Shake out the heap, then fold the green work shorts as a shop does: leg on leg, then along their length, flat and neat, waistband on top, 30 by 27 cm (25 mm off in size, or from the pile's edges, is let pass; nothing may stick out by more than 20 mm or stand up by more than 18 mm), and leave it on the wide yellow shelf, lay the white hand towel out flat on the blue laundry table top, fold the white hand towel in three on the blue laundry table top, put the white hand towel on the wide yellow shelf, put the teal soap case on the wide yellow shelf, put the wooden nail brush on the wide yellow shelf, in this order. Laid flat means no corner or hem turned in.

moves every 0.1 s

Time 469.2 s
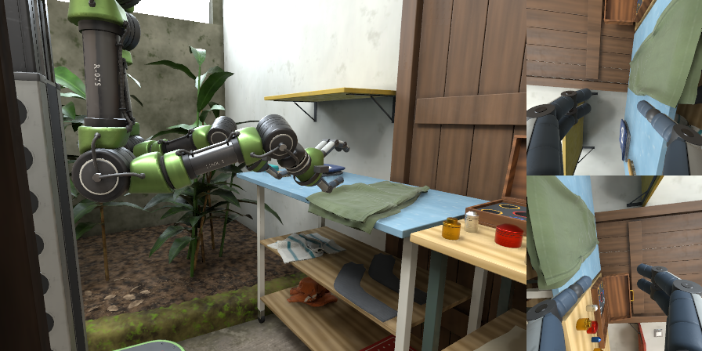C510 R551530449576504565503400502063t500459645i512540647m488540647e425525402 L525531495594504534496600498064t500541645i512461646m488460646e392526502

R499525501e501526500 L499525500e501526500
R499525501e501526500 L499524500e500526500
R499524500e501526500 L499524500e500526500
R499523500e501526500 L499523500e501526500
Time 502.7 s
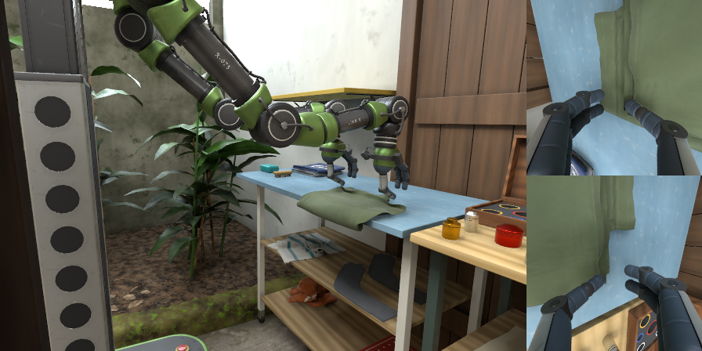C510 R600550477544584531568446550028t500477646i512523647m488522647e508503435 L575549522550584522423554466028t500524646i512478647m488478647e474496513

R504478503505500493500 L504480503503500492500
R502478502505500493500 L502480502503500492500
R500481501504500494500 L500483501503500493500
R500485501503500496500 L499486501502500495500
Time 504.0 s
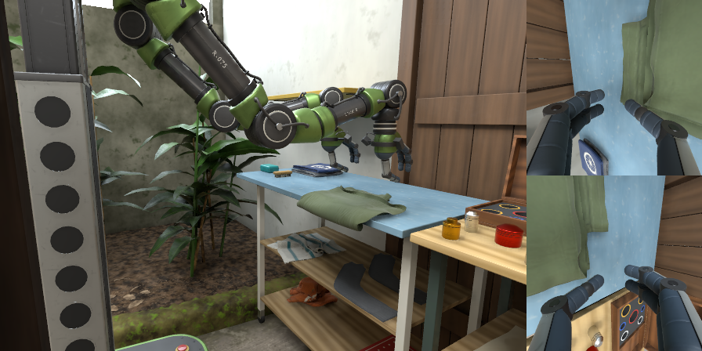C510 R602537478552577538562436545028t500477646i512523647m488522647e505503434 L577537523559577526430564469028t500524646i512478647m488478647e470497513

R499468500e503471502 L498468500e502472500
R498467500e503471502 L499468500e503471500
R499470501e503471501 L499471500e502472500
R499473501e502472501 L499473500e502472500
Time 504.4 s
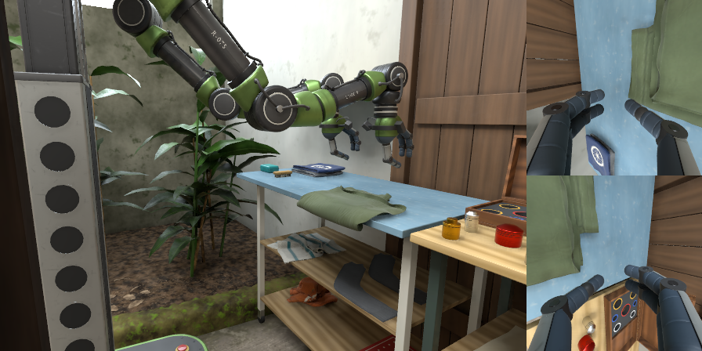C510 R602526478552577538562436545028t500477646i512523647m488522647e505494434 L577526522559577526430564469028t500524646i512478647m488478647e471488513

R499474500e502472501 L499474500e501473500
R499473500e502472501 L499473501e501473500
R498474500e502473501 L498474501e501473500
R498477500e501473501 L498476501e501473500
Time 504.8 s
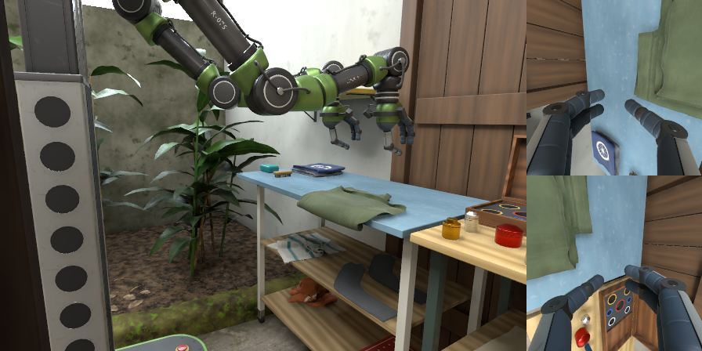C510 R602518478552577538562436545028t500477646i512523647m488522647e505485434 L577518523559577526430564469028t500524646i512478647m488478647e470479513

R498483500e501476500 L498483500e501476500
hold
hold
L499499500
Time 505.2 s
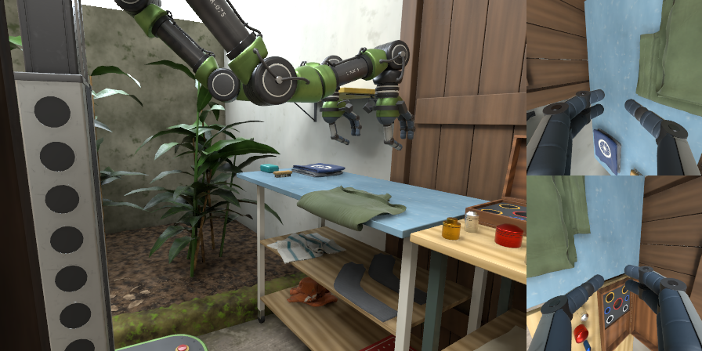C510 R602515478552577538562436545028t500477646i512523647m488522647e505479434 L576515523559577526430564469028t500524646i512478647m488478647e470473513

hold
hold
hold
R489501496501500498500t500494500i500505500m500506500 L489502495502500497500t500505500i500494500m500494500
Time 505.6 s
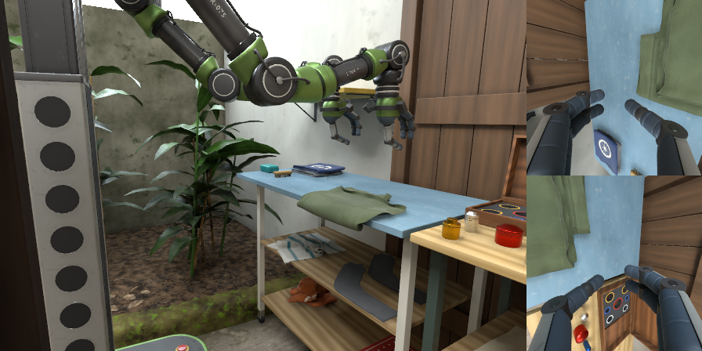C510 R602515478552576538562436545028t500477646i512523647m488522647e505479434 L577514522559577526430564469028t500524646i512478647m488478647e470473513

R478505491503500496500t500486500i500514500m500514500 L478506490503500494500t500514500i500486500m500486500
R463512484506499492500t500478500i500522500m500522500 L463512482504501491500t500521500i500478500m500478500
R451515479508498489500t500474500i500526500m500526500 L452516477505501488500t500526500i500474500m500473500
R445520476510498487500t500479500i500521500m500521500 L446520473506501485500t500520500i500479500m500479500
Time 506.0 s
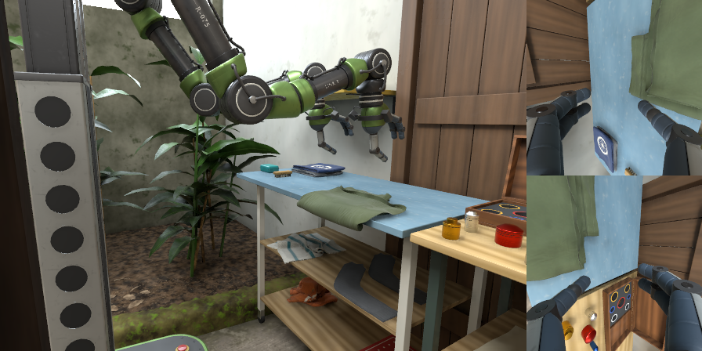C510 R590519472559568544555427541075t500453646i512545647m488545647e491489427 L564519516567568529438573473074t500547646i512455647m488455647e456485510

R444522476511498486500 L445523473507501483500
R446526477512498485500 L446527474508502482500
R448529478512498484500 L448531475508502482500
R449533478512499484500 L451534475508502482500
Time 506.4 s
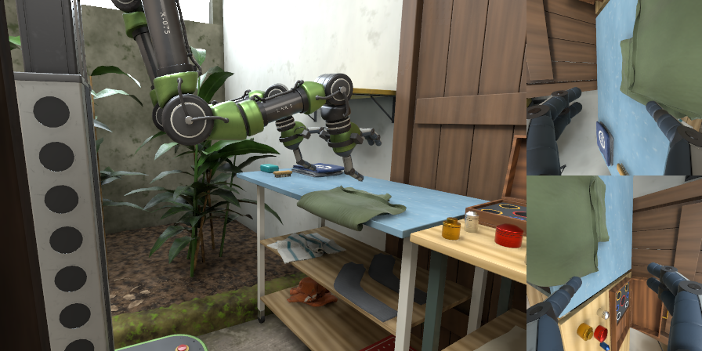C510 R571528464568550554539413531092t500445646i512554647m488554647e462500416 L546528507580549533454587481091t500554646i512447647m488447647e429497508

R451536478512499484500 L453537475508501481500
R453540479513499484500 L455540476508501481500
R457543481513499484500 L458544478508501481500
R466546486514499483500 L467546483508502480500
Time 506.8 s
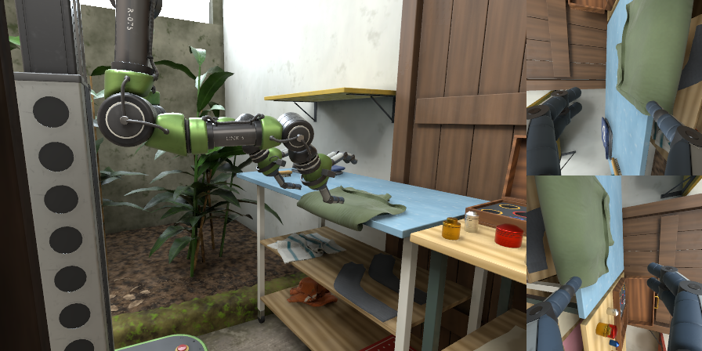C510 R555542457575527561521404517092t500445646i512554647m488554647e436500408 L531542499589526537476597491091t500555646i512446647m488447647e407501511

R476548491514499483500 L476549488508502480500
R487549495513500483500 L485548492507502481500
R494548497511501485500 L491546495506501483500
R498544498510501487500 L495542497505501484500
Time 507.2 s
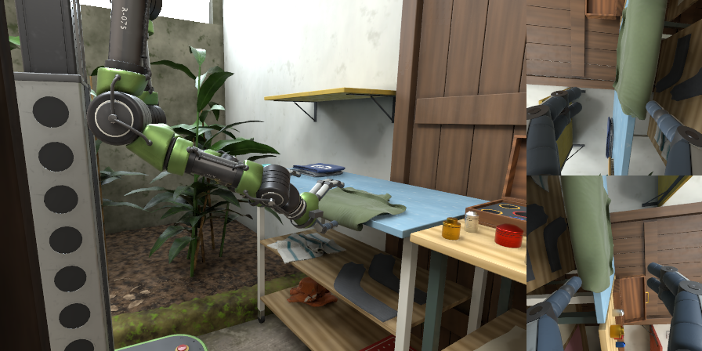C510 R550557456577504564504400502092t500445646i512554647m488554647e431499409 L526557496593504537496600499091t500555646i512446647m488447647e405501511

R499539498509501489500 L497537498505500487500
R499530498506501491500 L498528498503501490500
R499517499 L498515499502501494500
R499506500501500498500
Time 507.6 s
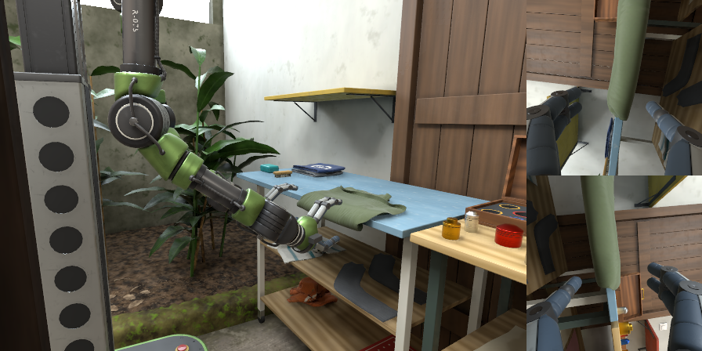C510 R551568455577490563492400494092t500445646i512554647m488554647e440500410 L526567496593490536509599504091t500555646i512446647m488447647e414500507

hold
R498499500 L499499501
hold
R501499502t500504500i500496500m500496500 L502500502i500499500m500499500
